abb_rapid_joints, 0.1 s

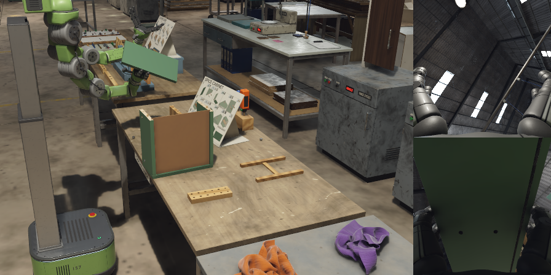R joints -39 7 23 50 -12 137 -6, 481 -71 428, 26 -59 77, -32 -80 -51, 126, tips 18 -85 139, 18 86 138, -18 86 138, -18 -86 139. L joints 20 -3 66 30 -57 99 33, 579 259 607, 24 -39 89, 70 -56 -44, 126, tips 19 99 128, 18 -99 131, -18 -100 131, -18 100 130. Torso joints 832. Base. Camera -96 -2401 988, 34 86 -39, 93 -36 0
T_ROB_R: MoveAbsJ [-39.2,7.2,23.0,50.1,-11.8,137.4,-5.7], vmax, fine, tool0;
T_ROB_R: g_MoveTo 126.1;
T_ROB_R: Set_thumb [18.4,-85.5,139.0];
T_ROB_R: Set_index [18.4,86.0,138.4];
T_ROB_R: Set_middle [-18.4,86.1,138.3];
T_ROB_R: Set_ring [-18.4,-85.9,138.5];
T_ROB_L: MoveAbsJ [20.1,-3.1,65.9,30.4,-57.4,98.5,33.4], vmax, fine, tool0;
T_ROB_L: g_MoveTo 126.1;
T_ROB_L: Set_thumb [18.8,98.7,128.4];
T_ROB_L: Set_index [18.4,-98.8,130.9];
T_ROB_L: Set_middle [-18.4,-99.6,130.5];
T_ROB_L: Set_ring [-18.4,99.8,130.3];
Set_torso [831.5];
Set_base [0.0,0.0,0.0];

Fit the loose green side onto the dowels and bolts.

T_ROB_R: MoveAbsJ [-39.1,7.1,23.2,50.3,-11.8,137.3,-5.7], vmax, fine, tool0;
T_ROB_R: Set_thumb [18.5,-52.3,148.8];
T_ROB_R: Set_index [18.4,33.4,149.1];
T_ROB_R: Set_middle [-18.4,33.5,149.0];
T_ROB_R: Set_ring [-18.4,-36.9,149.5];
T_ROB_L: MoveAbsJ [20.0,-3.2,66.1,30.4,-57.3,98.4,33.4], vmax, fine, tool0;
T_ROB_L: Set_thumb [18.8,98.8,128.4];
T_ROB_L: Set_index [18.4,-99.3,129.7];
T_ROB_L: Set_middle [-18.4,-99.6,129.8];
T_ROB_L: Set_ring [-18.4,100.1,130.4];
Set_base [-0.2,0.0,0.0];
